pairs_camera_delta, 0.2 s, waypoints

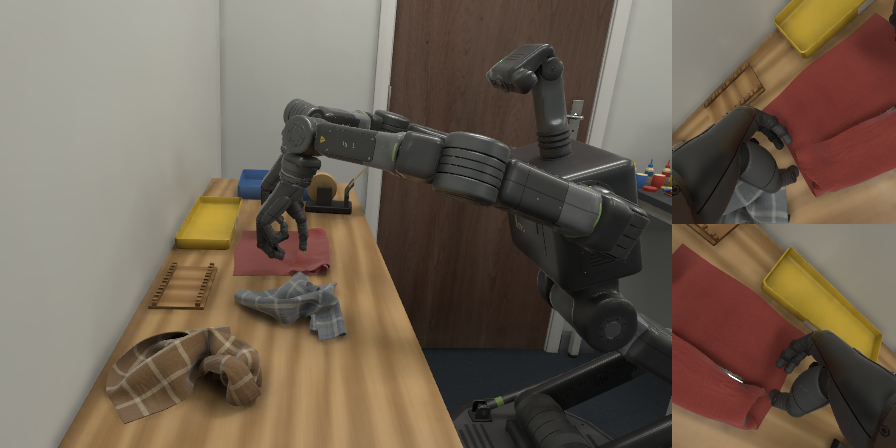R -108 -23 1243, 31 90 32, -95 31 5, 30, tips 15 24 124, 24 69 125, 6 69 125, -10 40 66, -21 39 60. L -87 46 1042, 31 90 32, 95 -31 -5, 30, tips 15 -24 124, 24 -69 125, 6 -69 125, -10 -40 66, -22 -39 60. Base. Camera 1231, 6 -95 -32

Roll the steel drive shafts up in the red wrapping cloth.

R: position x=-23 y=-2 z=+0 rotation rx=-0.3 ry=-2.3 rz=+6.9 thumb thumb_x=+0 thumb_y=+0 thumb_z=+0 index index_x=+1 index_y=+0 index_z=+1 middle middle_x=+0 middle_y=+0 middle_z=-1 ring ring_x=+0 ring_y=+0 ring_z=+0 little little_x=+0 little_y=+0 little_z=+0 | L: position x=-25 y=-2 z=-1 rotation rx=-0.3 ry=-2.3 rz=+6.9 grip=-1 thumb thumb_x=+0 thumb_y=+1 thumb_z=+0 index index_x=+0 index_y=+0 index_z=+0 middle middle_x=+0 middle_y=+0 middle_z=+0 ring ring_x=+0 ring_y=+0 ring_z=+0 little little_x=+0 little_y=+0 little_z=+0 | base forward=+0 left=+0 turn_left=+0.0
